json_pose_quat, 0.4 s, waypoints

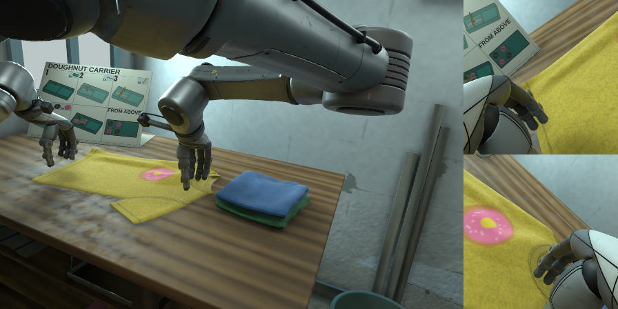R 585 -62 45, 1 0 -100, 98 20 1, 48, tips 13 19 134, 25 83 135, 6 83 135, -11 84 132. L 509 300 45, 1 1 -100, -98 -21 -1, 48, tips 13 -19 134, 25 -83 136, 6 -83 135, -11 -83 131. Camera -35 -429 344, 88 37 -30, 41 -91 8
{"right": {"position": [0.585, -0.062, 0.045], "rotation": [0.003, 0.631, 0.776, 0.004], "gripper": 0.048, "thumb": [0.013, 0.019, 0.134], "index": [0.025, 0.083, 0.135], "middle": [0.006, 0.083, 0.135], "ring": [-0.011, 0.084, 0.132]}, "left": {"position": [0.509, 0.300, 0.045], "rotation": [0.006, -0.777, 0.630, -0.003], "gripper": 0.048, "thumb": [0.013, -0.019, 0.134], "index": [0.025, -0.083, 0.136], "middle": [0.006, -0.083, 0.135], "ring": [-0.011, -0.083, 0.131]}}

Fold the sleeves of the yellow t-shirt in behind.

{"right": {"position": [0.583, -0.062, 0.018], "rotation": [0.004, 0.631, 0.776, 0.006], "thumb": [0.014, 0.019, 0.134]}, "left": {"position": [0.507, 0.300, 0.017], "rotation": [0.009, -0.777, 0.629, -0.005], "index": [0.025, -0.082, 0.135], "middle": [0.006, -0.082, 0.135], "ring": [-0.011, -0.084, 0.131]}}
